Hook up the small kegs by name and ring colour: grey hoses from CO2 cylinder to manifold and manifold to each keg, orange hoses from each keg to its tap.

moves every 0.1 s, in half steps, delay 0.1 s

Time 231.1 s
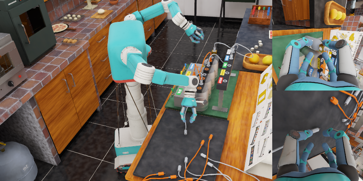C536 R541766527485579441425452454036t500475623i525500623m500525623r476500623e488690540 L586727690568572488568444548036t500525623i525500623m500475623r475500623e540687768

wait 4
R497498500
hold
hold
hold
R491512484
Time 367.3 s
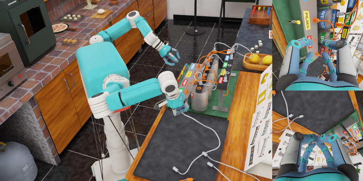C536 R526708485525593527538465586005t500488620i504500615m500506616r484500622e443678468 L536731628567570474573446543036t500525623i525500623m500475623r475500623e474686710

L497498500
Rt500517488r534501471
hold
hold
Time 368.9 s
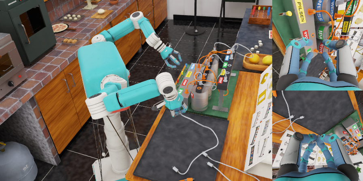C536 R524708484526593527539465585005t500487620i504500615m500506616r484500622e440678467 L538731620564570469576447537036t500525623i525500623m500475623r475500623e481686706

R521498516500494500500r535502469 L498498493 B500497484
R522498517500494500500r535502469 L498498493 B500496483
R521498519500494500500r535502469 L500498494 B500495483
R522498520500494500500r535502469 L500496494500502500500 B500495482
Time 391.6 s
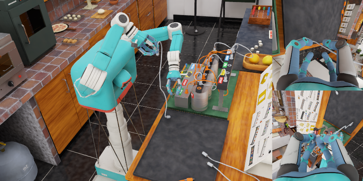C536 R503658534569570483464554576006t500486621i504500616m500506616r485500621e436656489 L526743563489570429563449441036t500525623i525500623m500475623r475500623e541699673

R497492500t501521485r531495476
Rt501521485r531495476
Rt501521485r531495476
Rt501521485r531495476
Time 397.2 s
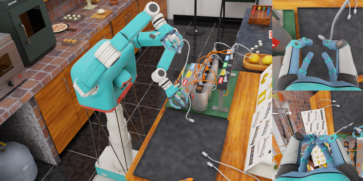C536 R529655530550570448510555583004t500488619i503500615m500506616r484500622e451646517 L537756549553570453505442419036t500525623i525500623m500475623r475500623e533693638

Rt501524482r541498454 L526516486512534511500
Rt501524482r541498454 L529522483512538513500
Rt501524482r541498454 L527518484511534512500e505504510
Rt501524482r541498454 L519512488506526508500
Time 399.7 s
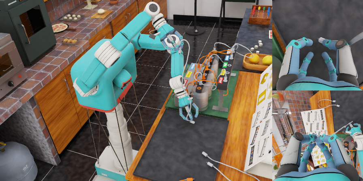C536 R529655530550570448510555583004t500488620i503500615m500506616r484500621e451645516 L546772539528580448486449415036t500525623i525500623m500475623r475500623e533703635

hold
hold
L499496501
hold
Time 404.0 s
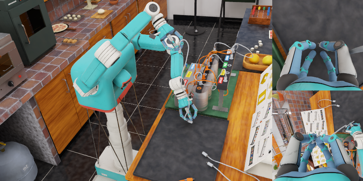C536 R529655530550570448510555583005t500487621i503500615m500506616r485500621e451645516 L546773538528580448486449415031t500524623i521500622m500479622r478500623e533704634

Lt500501501r497500501
Lt500498500
Lr501500500
hold
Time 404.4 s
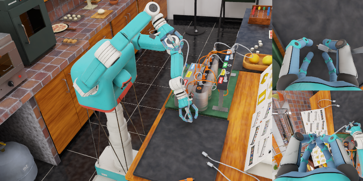C536 R529655530550570448510555583005t500487621i503500615m500506616r485500621e451645516 L546773538528580448486449415036t500525623i524500623m500476623r475500624e533704634

hold
hold
hold
hold
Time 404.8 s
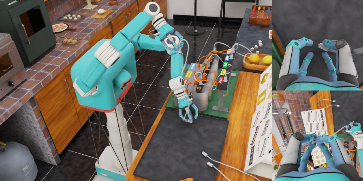C536 R529655530550570448510555583005t500487621i503500615m500506616r485500621e451645516 L546773538528580448486449415036t500525623i524500623m500475623r475500624e533704634

hold
hold
hold
hold
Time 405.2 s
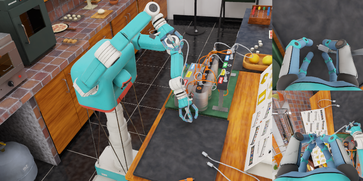C536 R529655530550570448510555583005t500487621i503500615m500506616r485500621e451645516 L546773538528580448486449415036t500525623i524500623m500475623r475500624e533704634

hold
hold
hold
hold
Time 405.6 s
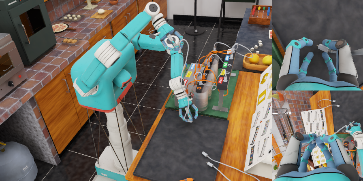C536 R529655530550570448510555583005t500487621i503500615m500506616r485500621e451645516 L546773538528580448486449415036t500525623i524500623m500475623r475500624e533704634

hold
hold
hold
hold
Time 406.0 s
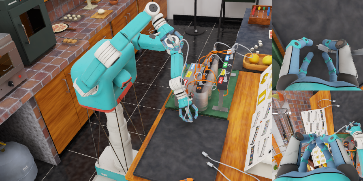C536 R529655530550570448510555583005t500487621i503500615m500506616r485500621e451645516 L546773538528580448486449415036t500525623i524500623m500475623r475500624e533704634

hold
hold
hold
hold
hold
hold
hold
hold
hold
hold
hold
hold
hold
hold
Rt500524483r541501449
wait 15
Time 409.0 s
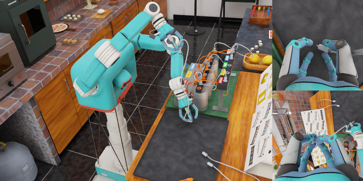C536 R529655530550570448510555583005t500487621i503500615m500506616r485500621e451645516 L546773538528580448486449415036t500525623i524500623m500475623r475500624e533704634

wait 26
Rt499524483r541501450
hold
hold
Rt499524483r541501450
Rt499524483r541501450
Rt499524483r541501450
Rt499524483r541501450
Rt499524483r541501450
Rt499524483r541501450
Rt499524483r541501450
Rt499524483r541501450
Rt499524483r541501450
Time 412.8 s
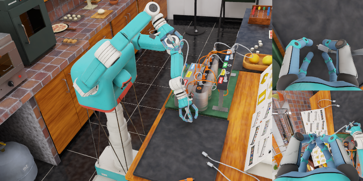C536 R529655530550570448510555583005t500487621i503500615m500506616r485500621e451645516 L546773538528580448486449415036t500525623i524500623m500475623r475500624e533704634

Rt499524483r541501450
Rt499524483r541501450
Rt499524483r541501450
Rt499524483r541501450
Rt499524483r541501450
Rt499524483r541501450
Rt499524483r541501450
Rt499524482r541501449
Rt499524482r541501449
Rt499524483r541501450
Rt499524483r541501450
Rt499524483r541501450
Rt499524483r541501450
Rr541501450
Rr541501450 L500494503
Rt499524482r541501450 L500492506499498499500
R499492501t499524482r541501450 L498488509496494499500
R497488503t499524483r541501450 L495484512493490499500
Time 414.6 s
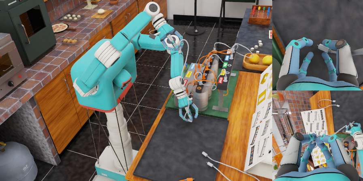C536 R529654530550570448510554583005t500487621i503500615m500506616r485500621e451645517 L546772539530579447487448415036t500525623i524500623m500475623r475500624e534703635

R497484503t499524483r541501450 L494480513487484497500
R496480502t499524483r541501450 L492476515483478495500e507492519
R497476500t499524482r541501450 L488474516477476496500
R497472500t499524482r541501450 L487470518473474495500
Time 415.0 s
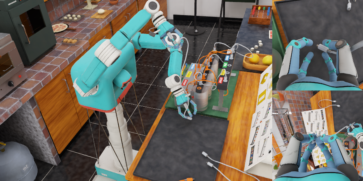C536 R529651530550570448510555583005t500487621i503500615m500506616r485500621e451645518 L545768541539573444496440420036t500525623i524500623m500475623r475500624e535702638

R499472501t499524482r541501450 L487470518471472496500
R497474503t499524482r541501450 L487472515471472496500
R497476500t499524482r541501450 L488474511474476496500
R497478500t499524482r541501450 L488478508476482497500
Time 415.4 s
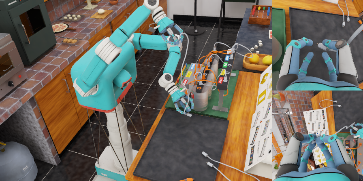C536 R529646530550570448510554583005t500487621i503500615m500506616r485500621e451644521 L543762545553559439509425434036t500525623i524500623m500475623r475500624e537706642

R499484501t499524482r541501450 L490486505481488497500
R499488501t499524482r541501450 L493492502489492498500
Rt499524482r541501450 L494496498494494500500
Rt499524482r541501450 L494498498497498500500
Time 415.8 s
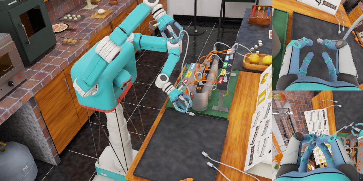C536 R529643530550570448510554583005t500487621i503500615m500506616r485500621e452643523 L542759545559551437513418445036t500525623i524500623m500475623r475500624e537711643

Rt499524482r541501450 L496498499
R497496503t499524482r541501450
Rt499524482r541501450
Rt499524482r541501450
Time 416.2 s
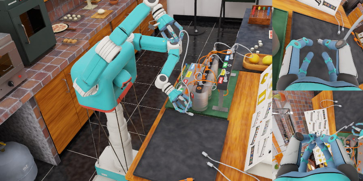C536 R529643530550570448510554583005t500487621i503500615m500506616r485500621e452643523 L541760545559551437513417446036t500525623i524500623m500475623r475500624e537712643

Rt499524482r541501450
Rt499524482r541502450
Rt499524482r541502450
Rt499524482r541502450
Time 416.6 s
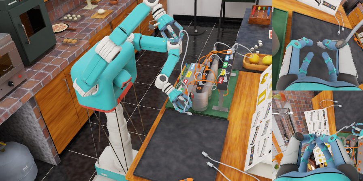C536 R529643530550570448510554583005t500487621i503500615m500506616r485500621e452643523 L541760545559551437513417445036t500525623i524500623m500475623r475500624e537712643

Rt499524482r541502450
Rt499524482r541502450
Rt499524482r541502450
Rt499524482r541502450
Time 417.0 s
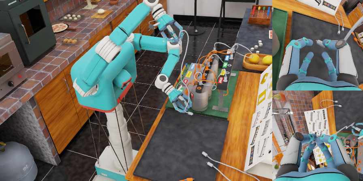C536 R529643530550570448510554583005t500487621i503500615m500506616r485500621e452643523 L541760545559551437513417445036t500525623i524500623m500475623r475500624e537712643

Rt499524482r541502450
Rt499524482r541502450
Rt499524482r541502450
Rt499524482r541502450
Rt499524482r541502450 L501500496501498499500
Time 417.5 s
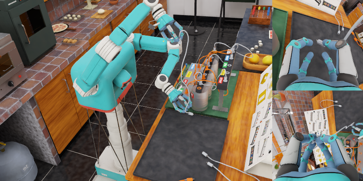C536 R529643530550570448510554583005t500487621i503500615m500506616r485500621e452643523 L541760545559551437513417445036t500525623i524500623m500475623r475500624e537712643

Rt499524482r541502450 L506504487501498496500
Rt499524482r541502450 L510508482501498496500e492502479
Rt499524482r541502450 L512510481503498497500
Rt499524482r541502450 L507506483503498497500
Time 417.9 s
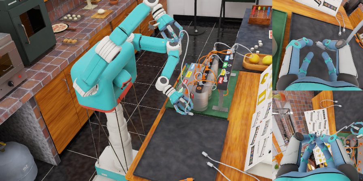C536 R529643530550570448510554583005t500487621i503500615m500506616r485500621e452643523 L543761542561550439512418445036t500525623i524500623m500475623r475500624e536712640

Rt499524482r541502450 L502502489
Rt499524482r541502450
Rt499524482r541502450
Rt499524482r541502450
Rt499524482r541502450
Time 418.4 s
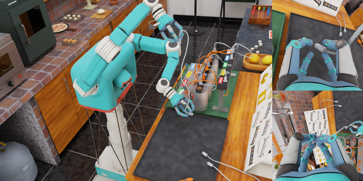C536 R529643530550570448510554583005t500487621i503500615m500506616r485500621e452643523 L544762540562550440512418444036t500525623i524500623m500475623r475500624e534713637

Rt499524482r541502450
Rt499524482r541502450 L499498499t500492500i492500500m500509500r509500500
Rt499524482r541502450 Lt500488500i488500500m500512500r513500500
Rt499524482r541502450 L499498499t500489500i488500500m500512500
Rt499524482r541502450 Lt500490496i486500494m500515493r515500493
Rt499524482r541502450 Lt500479485i471500478m500529477r532500475
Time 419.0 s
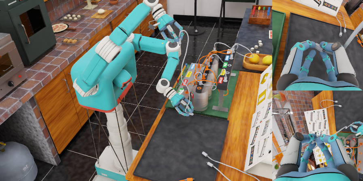C536 R529643530550570448510554583005t500487621i503500615m500506616r485500621e452643523 L544762539562550440512418444017t500516624i514500623m500486624r483500625e534713637

Rt499524482r541502450 Lt500471475i465500465m500535464r541500460
Rt499524482r541502450 Lt500473479i474500476m500526476r536500468
Rt499524482r541502450 Lt500470475i471500471m500528472r539500461
Rt499524482r541502450 Lt500468472i469500467m500531468r542500455
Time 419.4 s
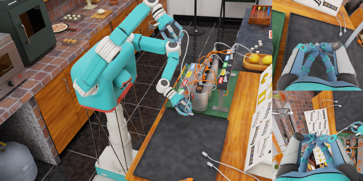C536 R529643530550570448510554583005t500487621i503500615m500506616r485500621e452643523 L544762539562550440512418444006t500514622i505500617m500495616r486500622e534713637

Rt499524482r541502450 Lt500467472m500531467
Rt499524482r541502450
Rt499524482r541502450
Rt499524482r541502450
Rt499524482r541502450
Rt499524482r541502450
Rt499524482r541502450
Rt499524482r541502450
Rt499524482r541502450
Rt499524482r541502450
Rt499524482r541502450
Rt499524482r541502450
Rt499524482r541502450
Rt499524482r541502450
Rt499524482r541502450
Rt499524482r541502450
Rt499524482r541502450
Rt499524482r541502450
Rt499524482r541502450
Rt499524482r541502450
Rt499524482r541502450
Rt499524482r541502450
Rt499524482r541502450
Rt499524482r541502450
Rt499524482r541502450
R500498500t499524482r541502450 L497494500
R505506497t499524482r541502450 L499476501
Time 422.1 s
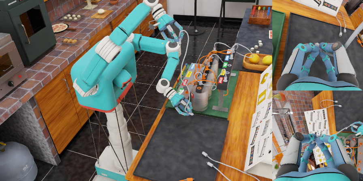C536 R529643530550570448510554583005t500487621i503500615m500506616r485500621e452643523 L544762539562550440512418444005t500514622i505500617m500496616r486500622e534713637

R514514494t499524482r541502450 L499452501
R522522490500498500500t499524482r541502450 L501428508500498503500
R528528490t499524482r541502450 L500410516499498507500e510440522
R530534487t499524482r541502450 L499402526498496511500e509432532
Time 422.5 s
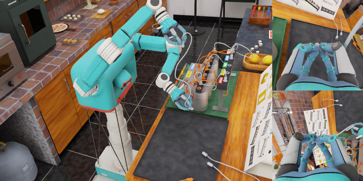C536 R534649528550570449509554583005t500487621i503500615m500506616r485500621e454646522 L544748541561551440514418444005t500514622i505500617m500496616r486500622e536704640

R535536485t499524482r541502450 L498398536497494516500e508436539
R539540484500498500500t499524482r541502450 L497398543498492520500e507440546
R539540484t499524482r541502450 L499404550499490523500e504444549
R539540484500498500500t499524482r541502450 L498418565498486530500e505452561
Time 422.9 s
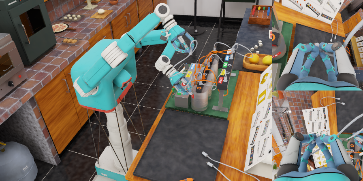C536 R542657525550570449509555583005t500487621i503500615m500506616r485500621e458649520 L544729548557558442527420447005t500514622i505500617m500496616r486500622e537693647

R537540485500498500500t499524482r541502450 L498434584498482536500e506462572
R539540486t499524482r541502450 L497446594498478538500
R539540484499498499500t499524482r541502450 L497454597498474541500
R536538484t499524482r541502450 L499456598500472543500
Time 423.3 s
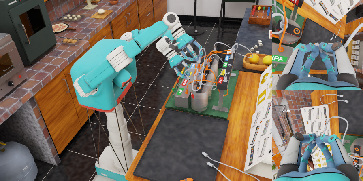C536 R552668521551570449508555583005t500487621i503500615m500506616r485500621e464656519 L543715570546573450559432456005t500514622i505500617m500496616r486500622e538683666

R530532487501498499500t499524482r541502450 L499456598503472542500
R525526490t499524482r541502450 L498460592504474538500
R522522490500498500500t499524482r541502450 L498462584503474532500
R518518492t499524482r541502450 L497470567504478525500
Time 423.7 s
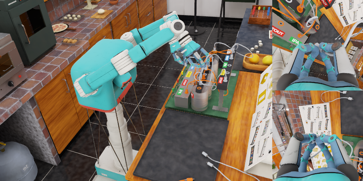C536 R558674518552570450507554584005t500487621i503500615m500506616r485500621e467659519 L543708588534584458581451468005t500514622i505500617m500496616r486500622e537681678

R512514495t499524482r541502450 L497476548504484520500
R505506497t499524482r541502450 L497486527
Rt499524482r541502450
Rt499524482r541502450
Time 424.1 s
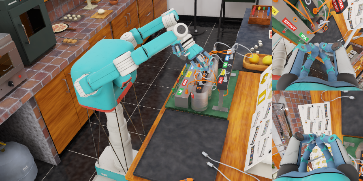C536 R561677517552570450506555584005t500487621i503500615m500506616r485500621e469662520 L543704597528589463589462475005t500514622i505500617m500496616r486500622e535679685

Rt499524482r541502450 L499498499500498500500
Rt499524482r541502450
Rt499524482r541502450 L499496501500500500500
Rt499524482r541502450
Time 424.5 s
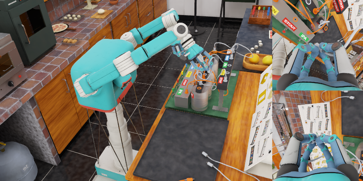C536 R561677517552570450506555584005t500487621i503500615m500506616r485500621e469662520 L543704597528589464589462476005t500514622i505500617m500496616r486500622e535679685

Rt499524482r541502450
Rt499524482r541502450 L497498500
Rt499524482r541502450
Rt499524482r541502450
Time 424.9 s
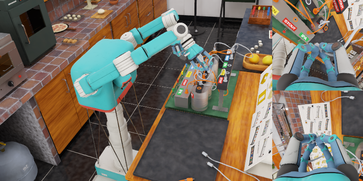C536 R561677517552570450506555584005t500487621i503500615m500506616r485500621e469662520 L543704597528589464589462476005t500514622i505500617m500496616r486500622e535679685

Rt499524482r541502450
Rt499524482r541502451 B500500503
Rt499524482r541502451 B499500513
Rt499524482r541502451 B499500528
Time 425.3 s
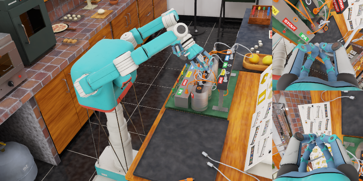C536 R561677517552570451506555584005t500487621i503500615m500506616r485500621e469662520 L543704597528589464589462476005t500514622i505500617m500496616r486500622e535679685

R498496506t499524482r541502451 L496496504 B498501542
Rt499524482r541502451 B497502553
R500498503t499524482r541502451 L500498503 B497504562
Rt499524482r541502451 B497506569
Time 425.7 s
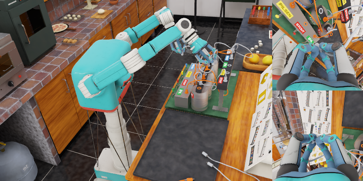C536 R572677539559570459493555584005t500487621i503500615m500506616r485500621e481662527 L542704614534589469592462490005t500514622i505500617m500496616r486500622e520679700

R501498501t499524482r541502451 B497508572
Rt499524482r541502451 L499496501 B497510573
Rt499524482r541502451 B497513569
Rt499524482r541502451 B497516564
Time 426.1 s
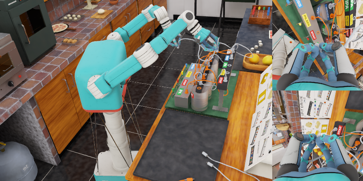C536 R582677565565570471478555581005t500487621i503500615m500506616r485500621e493662536 L538704634539589475592462507005t500514622i505500617m500496616r486500622e503679713

Rt499524482r541502451 B499518557
Rt499524482r541502451 B500520550
Rt499524482r541502451 B502522534
Rt499524482r541502451 L500500497 B503523518
